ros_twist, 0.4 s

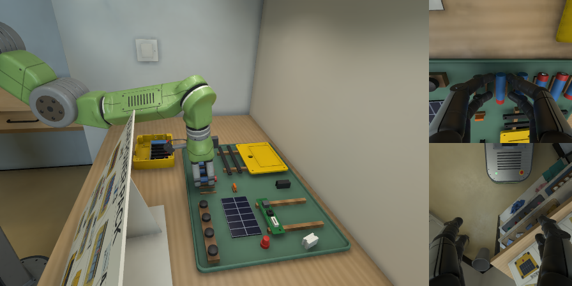R 378 -92 962, 0 0 -100, 0 100 0, 126, tips 18 -74 147, 18 74 147, -18 74 147, -18 -74 147. L 517 493 824, 1 14 -99, -68 73 10, 18, tips 19 17 148, 18 -18 147, -18 -22 146, -18 22 147. Base. Camera 815 51 1237, -45 75 -49, 84 54 5

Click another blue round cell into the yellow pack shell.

right_twist: {linear: {x: 0.000, y: 0.000, z: 0.000}, angular: {x: 0.00, y: 0.00, z: 0.00}}
right_gripper: {position: 0.126}
right_thumb: {thumb_x: 0.000, thumb_y: 0.000, thumb_z: 0.000}
right_index: {index_x: 0.000, index_y: 0.000, index_z: 0.000}
right_middle: {middle_x: 0.000, middle_y: 0.000, middle_z: 0.000}
right_ring: {ring_x: 0.000, ring_y: 0.000, ring_z: 0.000}
left_twist: {linear: {x: 0.000, y: -0.001, z: 0.001}, angular: {x: 0.00, y: 0.00, z: 0.00}}
left_gripper: {position: 0.001}
left_thumb: {thumb_x: -0.003, thumb_y: -0.016, thumb_z: -0.001}
left_index: {index_x: 0.000, index_y: 0.000, index_z: 0.000}
left_middle: {middle_x: 0.000, middle_y: -0.008, middle_z: 0.002}
left_ring: {ring_x: 0.000, ring_y: 0.000, ring_z: 0.000}
cmd_vel: {linear: {x: 0.000, y: 0.000}, angular: {z: 0.000}}
